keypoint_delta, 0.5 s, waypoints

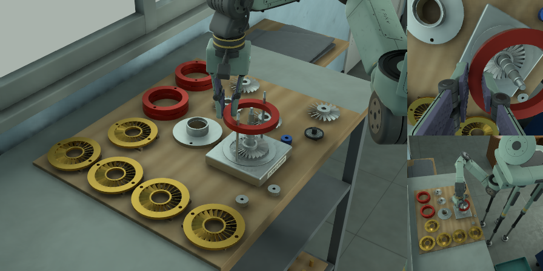R 47 631 973, 0 100 0, 99 0 -17, 16. Base. Camera 780, 0 59 81, 100 1 0

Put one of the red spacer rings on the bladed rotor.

R500573499516500498485500503 B500500500
